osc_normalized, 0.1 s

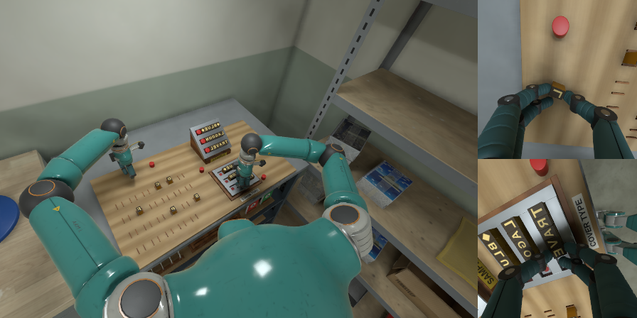R 419 -147 901, 6 1 -100, -99 10 -6, 11, tips 0 -15 145, 12 18 147, -12 9 144. L 595 260 888, 1 0 -100, -95 -33 -1, 15, tips 0 17 146, 12 -17 147, -12 -13 146. Base. Camera -44 157 1657, 57 -34 -75, -38 -92 14

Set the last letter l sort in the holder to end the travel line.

[0.004, 0.001, -0.003, -0.005, 0.025, 0.000, 0.87, 0.000, -0.019, 0.006, 0.000, 0.028, 0.009, 0.000, 0.000, 0.000, 0.000, 0.000, 0.000, 0.000, 0.000, 0.000, 1.00, 0.000, -0.006, -0.003, 0.000, 0.006, -0.003, 0.000, 0.007, -0.001, 0.000, 0.000, 0.000]
